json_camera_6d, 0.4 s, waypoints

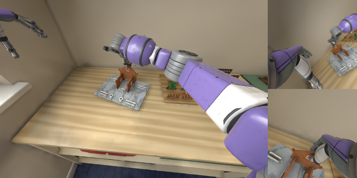R -42 -148 662, 0 68 73, 40 -67 62, 3, tips 15 38 124, 23 56 125, 6 56 125, -10 42 56. L -376 -163 354, 11 51 85, -40 81 -43, 96, tips 15 12 123, 21 -106 124, 4 -106 125, -13 -107 122. Base. Camera 512, 0 -70 -71
{"right": {"position": [-0.042, -0.148, 0.662], "rotation": [-0.918, -0.292, 0.268, 0.396, -0.673, 0.625], "gripper": 0.003, "thumb": [0.015, 0.038, 0.124], "index": [0.023, 0.056, 0.125], "middle": [0.006, 0.056, 0.125], "ring": [-0.010, 0.042, 0.056]}, "left": {"position": [-0.376, -0.163, 0.354], "rotation": [0.910, 0.293, -0.292, -0.399, 0.809, -0.432], "gripper": 0.096, "thumb": [0.015, 0.012, 0.123], "index": [0.021, -0.106, 0.124], "middle": [0.004, -0.106, 0.125], "ring": [-0.013, -0.107, 0.122]}, "base": [0.000, 0.000, 0.000]}

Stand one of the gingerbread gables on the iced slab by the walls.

{"right": {"position": [-0.041, -0.129, 0.680], "rotation": [-0.918, -0.292, 0.268, 0.396, -0.673, 0.625], "gripper": 0.000, "thumb": [0.016, 0.044, 0.122], "index": [0.023, 0.052, 0.124], "middle": [0.006, 0.052, 0.124], "ring": [-0.010, 0.043, 0.056]}, "left": {"position": [-0.376, -0.162, 0.354], "rotation": [0.910, 0.293, -0.292, -0.399, 0.808, -0.432], "gripper": 0.096, "thumb": [0.015, 0.012, 0.123], "index": [0.021, -0.106, 0.124], "middle": [0.004, -0.106, 0.125], "ring": [-0.013, -0.107, 0.122]}, "base": [0.000, 0.000, 0.000]}
